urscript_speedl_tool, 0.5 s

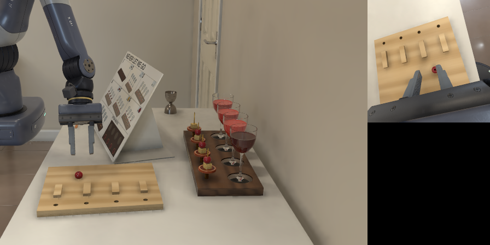R -254 436 1088, 11 87 -49, -98 1 -20, 35. Base. Camera 1348, 1 31 95, 100 -3 0

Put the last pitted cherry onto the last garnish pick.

speedl(in_tool([-0.034, 0.024, 0.040, 0.10, -0.01, -0.19]), a=5)
rq_move(173)
set_base([0.000, 0.000, 0.000])
